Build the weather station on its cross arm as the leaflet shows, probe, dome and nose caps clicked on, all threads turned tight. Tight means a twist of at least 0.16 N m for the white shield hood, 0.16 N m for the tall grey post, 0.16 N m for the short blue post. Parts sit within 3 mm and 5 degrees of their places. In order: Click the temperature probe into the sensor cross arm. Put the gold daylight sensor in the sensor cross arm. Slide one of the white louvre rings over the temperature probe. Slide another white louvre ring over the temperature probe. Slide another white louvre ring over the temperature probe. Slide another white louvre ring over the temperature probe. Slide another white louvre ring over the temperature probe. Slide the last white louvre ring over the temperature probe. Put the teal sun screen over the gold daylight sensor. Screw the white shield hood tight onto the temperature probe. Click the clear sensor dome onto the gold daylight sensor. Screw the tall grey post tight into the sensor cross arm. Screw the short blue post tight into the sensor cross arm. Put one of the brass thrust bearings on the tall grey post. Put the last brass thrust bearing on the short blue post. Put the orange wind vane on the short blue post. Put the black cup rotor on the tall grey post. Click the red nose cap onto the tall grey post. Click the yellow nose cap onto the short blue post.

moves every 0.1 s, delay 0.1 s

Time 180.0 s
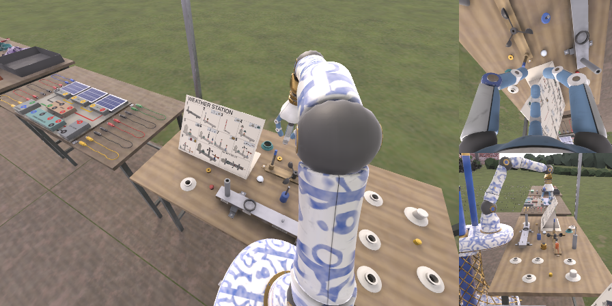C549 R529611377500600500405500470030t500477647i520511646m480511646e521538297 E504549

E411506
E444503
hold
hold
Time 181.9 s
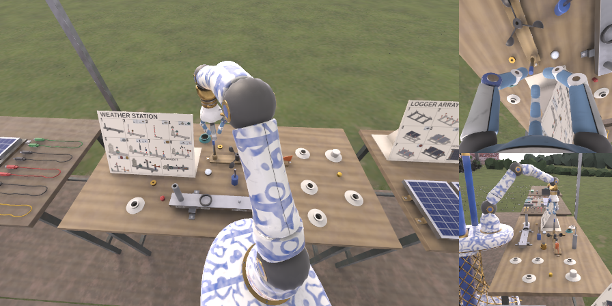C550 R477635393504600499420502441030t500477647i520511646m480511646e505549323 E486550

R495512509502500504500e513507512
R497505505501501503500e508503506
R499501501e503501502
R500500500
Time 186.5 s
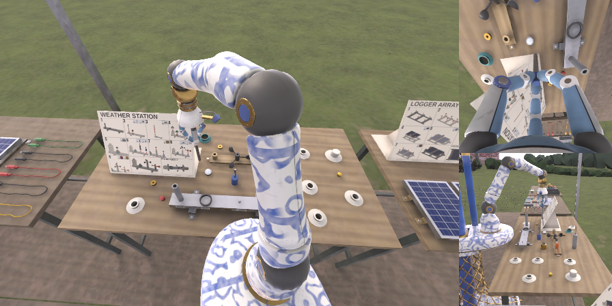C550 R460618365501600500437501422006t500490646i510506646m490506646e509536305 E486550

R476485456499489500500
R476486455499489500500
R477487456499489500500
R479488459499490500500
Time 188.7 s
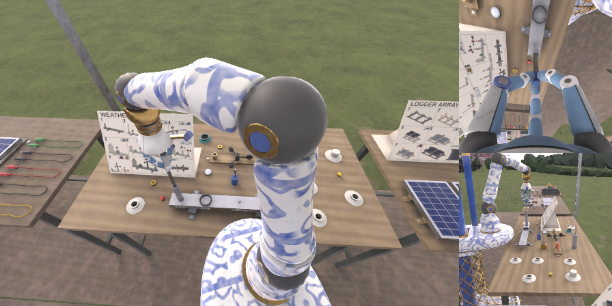C550 R444612335499600499460498408006t500490646i510506646m490506646e509531291 E486550

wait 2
R500500499
R500502499
R500503500
R500503500
R501504500
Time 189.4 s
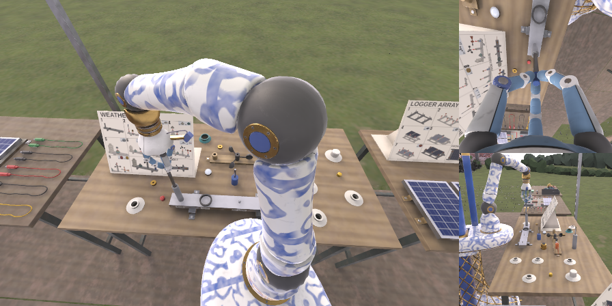C550 R444613335499600499460498408006t500490646i510506646m490506646e509531291 E486550

R501504500
R500503501
R500502500
R500501500
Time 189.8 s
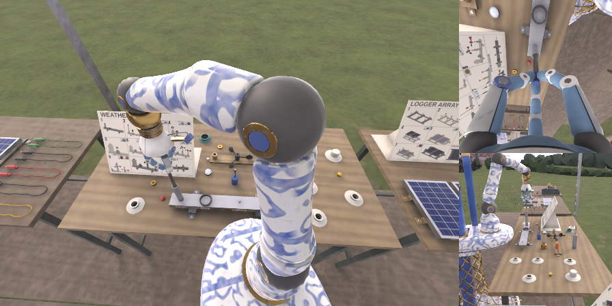C550 R445615335499600499460498408006t500490646i510506646m490506646e509531292 E486550

hold
R500500500
Ri484492490m516492490
R500504499
R500512499
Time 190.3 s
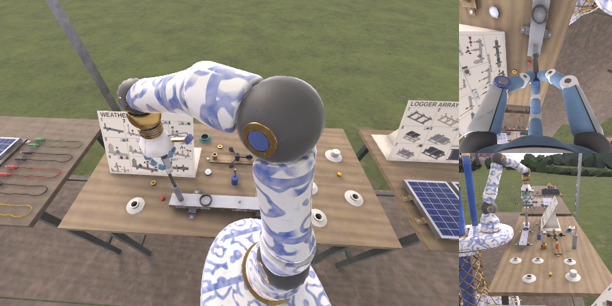C550 R444615335499600499460498408006t500490646i510506646m490506646e509531292 E486550

R500519499
R500525500
R500528500
R500529500
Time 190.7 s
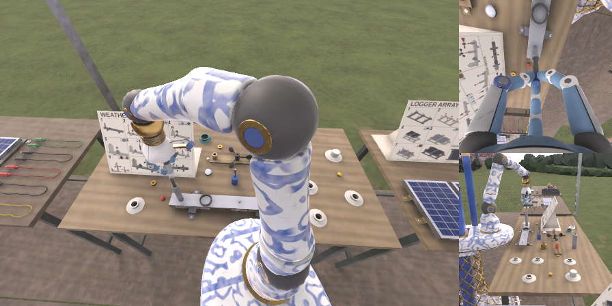C550 R444625335499600498460498408006t500490646i510506646m490506646e507533295 E486550

R500528500
R500528499
R500525499
R500518500
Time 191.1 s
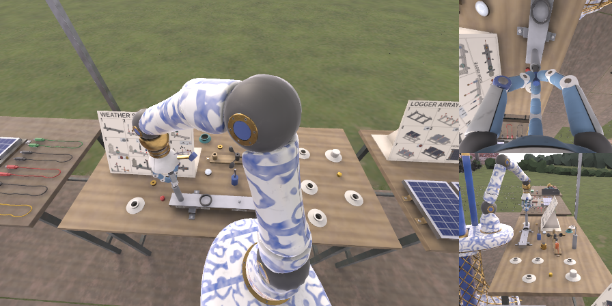C550 R444637335499600498460498408006t500490646i510506646m490506646e504535300 E486550

R501511500
hold
hold
hold
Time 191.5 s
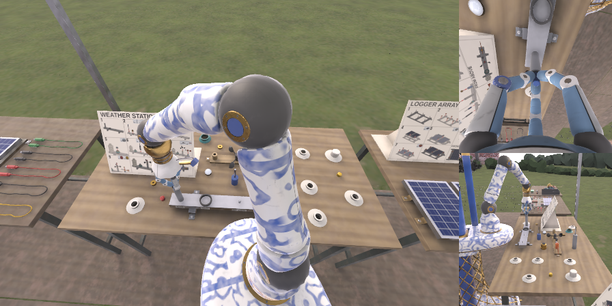C550 R444641335499600499460498408006t500490646i510506646m490506646e503536301 E486550

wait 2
R500503500t500517490i476488483m523487483
R500505500t500522486i471485477m528484477
R500506500i471485476
R500507499m528484477
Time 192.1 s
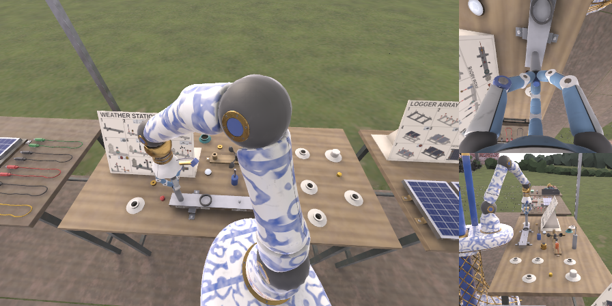C550 R444642335499600499460498408005t500491645i510506645m490506645e503536301 E486550

R500509499i471485477
R500510499t500522486i472484478
hold
hold
R500505499t500512494i485491491m515491491
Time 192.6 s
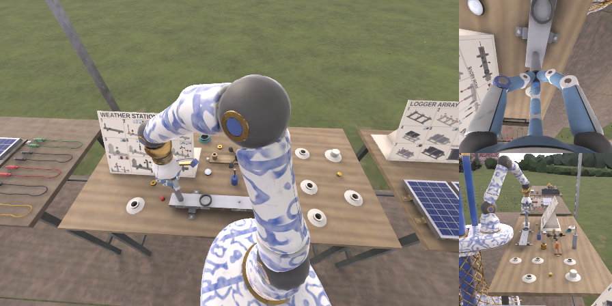C550 R444642335499600499460499408005t500491645i510505645m490506645e503536301 E486550

R500501499t500501500i499500500m501500500
Rt500499500i500501500m499500500
Rt500499500i501501500m499501500
R500501500t500499499i501501499m499501499
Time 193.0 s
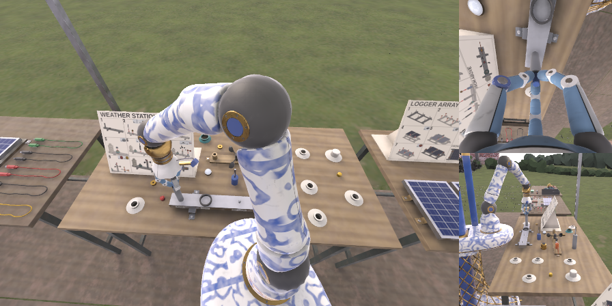C550 R444642335499600499460498408010t500489646i511506646m488507646e503536301 E486550

R500498500t500498499i502501499m499501499
R503487501500501500500t500490499i508505500m492505500
R509476503500503500500t500483500i513508501m487508501
R526476509500508500500t500481501i516510501m484509501
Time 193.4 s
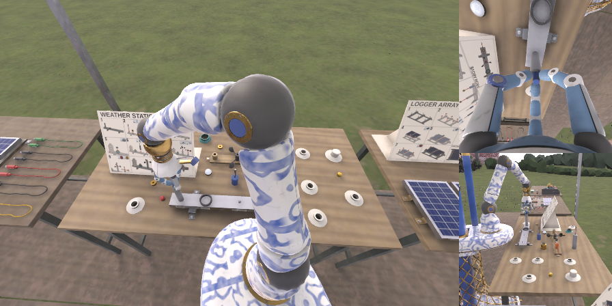C550 R446637336499600499458498409026t500479645i518510645m482511645e506534298 E486550

R542484515500512499500t500486501i512507501
R550494517500515499500
R551502517500516499500
R551508517500516499500
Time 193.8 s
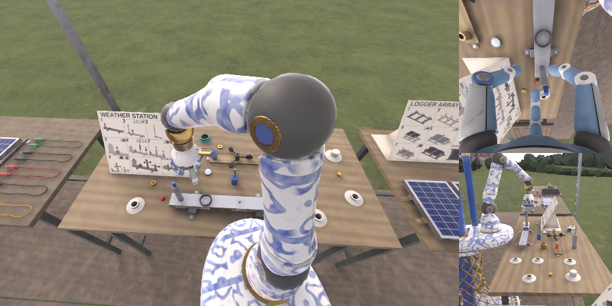C550 R466634343499600499440499420053t500465646i529517646m470517646e514531292 E486550

R551512517501515498500
R551514517501515498500
R551515517500515499500
R550516517500515499500
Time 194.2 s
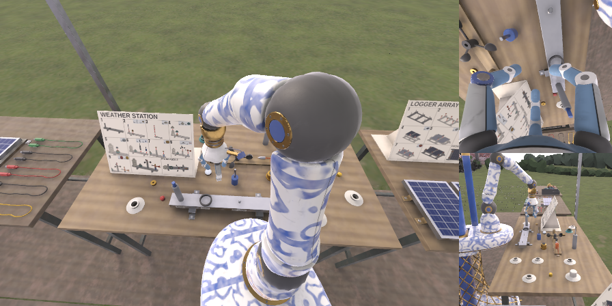C550 R488639350500600499423499436053t500465646i530517646m470517646e518530292 E486550

R550517517501515499500
R549518516501515499500
R549520516500515499500
R549521516500515499500
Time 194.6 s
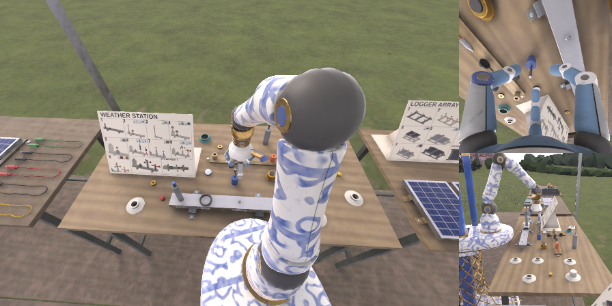C550 R510648357500600499411499455053t500465646i530517646m470517646e522532298 E486550

R549521516501514499500
R548521516501514499500
R547522516501514499500
R544522514500513499500
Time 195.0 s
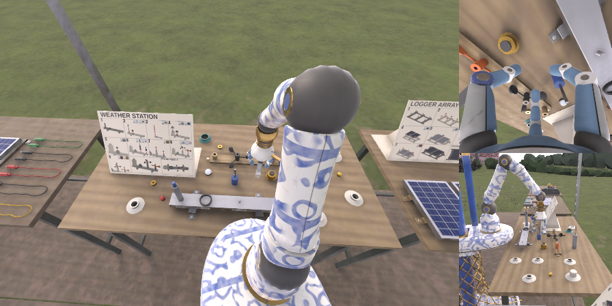C550 R531657364500600499403500476053t500465646i530517646m470517646e528537309 E486550

R538519512500512499500
R527514509501509499500
R515508505501505499500
R506504502
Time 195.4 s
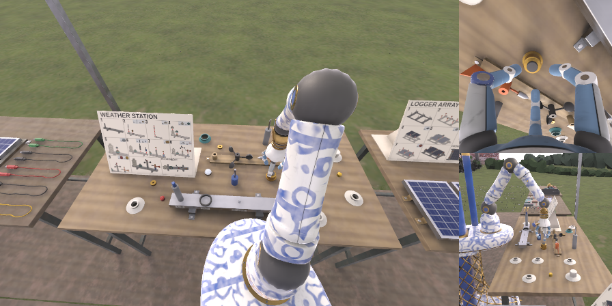C550 R543663369501600499401500489053t500465646i530517646m470517646e533541316 E486550

hold
R500500500
R500499500
hold
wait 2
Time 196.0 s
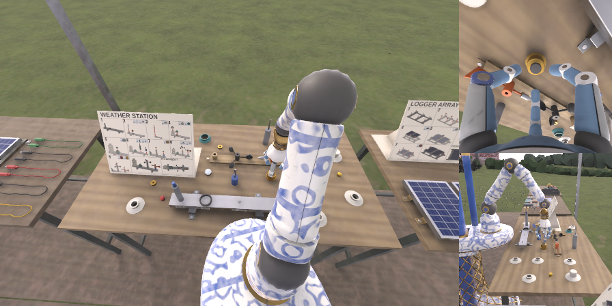C550 R544664369501600500401501489053t500465646i530517646m470517646e533541316 E486550

R500507499500500501500
R500515498
R501521499
R500523499501500500500e500510514
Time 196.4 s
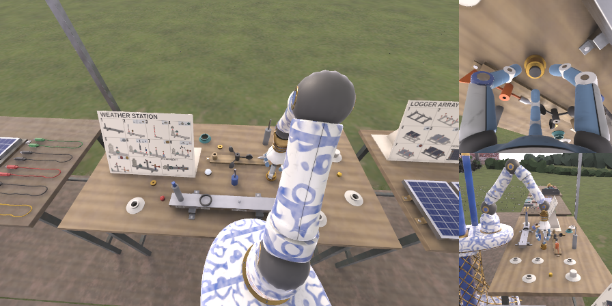C550 R544669368500600499401500489053t500465646i530517646m470517646e534544319 E486550

R500520499
R500513500
R500506500
hold
